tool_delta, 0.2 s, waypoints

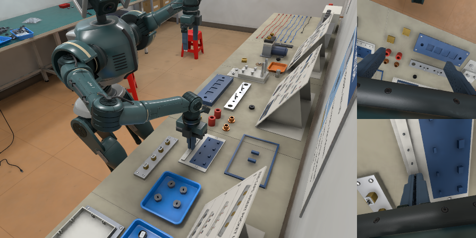R 29 697 745, 0 100 0, 86 0 -52, 3. L 40 403 1092, 0 100 0, 39 0 92, 110. Base. Camera 725, -2 60 80, 100 3 0

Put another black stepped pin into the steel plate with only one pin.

R500500498500500500502 L500500500
